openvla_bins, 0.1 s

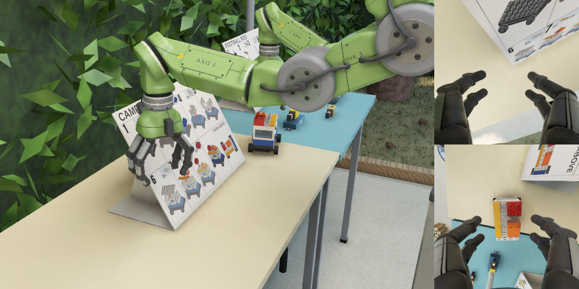R 151 -127 1463, 0 92 39, -98 -8 18, 85, tips 19 -51 147, 18 50 147, -18 51 146, -18 -51 147. L -120 59 1029, -2 91 41, 83 -22 51, 71, tips 18 43 146, 18 -43 145, -18 -43 145, -18 43 145. Base. Camera 629, 0 -92 -40

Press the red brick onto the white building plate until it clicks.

129 127 131 129 128 128 173 128 128 128 128 128 128 128 128 128 128 128 128 128 128 128 128 128 128 143 128 128 128 128 128 128 128 128 128 128 128 128 128 128 128
